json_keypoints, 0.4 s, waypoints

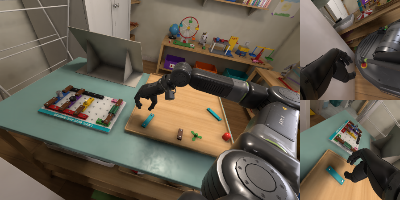R 416 -370 841, 1 0 -100, 87 50 1, 30, tips 15 25 124, 24 69 125, 6 69 125, -10 40 66, -21 39 59. L 23 255 440, 5 -16 -99, -84 53 -13, 31, tips 15 -23 124, 21 -70 126, 4 -70 125, -12 -71 122, -28 -73 109. Base. Head -45 34. Camera 152 -64 1245, 47 -59 -66, -69 -71 14
{"right": {"points": [414.0, -368.9, 960.6, 394.1, -382.0, 840.4, 437.4, -357.1, 840.9], "thumb": [14.6, 24.5, 124.2], "index": [23.9, 69.4, 125.2], "middle": [6.2, 69.5, 125.2], "ring": [-9.7, 40.1, 65.9], "little": [-20.9, 39.1, 59.4]}, "left": {"points": [17.0, 274.6, 557.9, 1.3, 268.3, 436.4, 44.3, 241.3, 443.0], "thumb": [15.2, -23.5, 124.4], "index": [20.9, -69.6, 125.6], "middle": [4.1, -69.7, 125.4], "ring": [-12.4, -70.5, 121.6], "little": [-27.8, -72.6, 109.2]}, "base": [0.0, 0.0, 0.000], "head": [-0.785, 0.594]}

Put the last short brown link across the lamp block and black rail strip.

{"right": {"points": [259.3, -422.2, 957.5, 237.6, -433.6, 837.4, 281.9, -410.8, 837.6], "thumb": [14.9, 25.3, 124.3], "index": [23.3, 69.8, 125.4], "middle": [6.2, 69.8, 125.3], "ring": [-9.8, 40.2, 65.8], "little": [-21.4, 39.1, 58.9]}, "left": {"points": [17.2, 274.5, 557.7, 1.5, 268.3, 436.2, 44.3, 241.4, 442.7], "thumb": [15.3, -23.2, 124.5], "index": [20.9, -69.8, 125.6], "middle": [4.1, -69.9, 125.4], "little": [-27.6, -73.1, 109.1]}, "base": [0.1, 0.2, 0.000]}
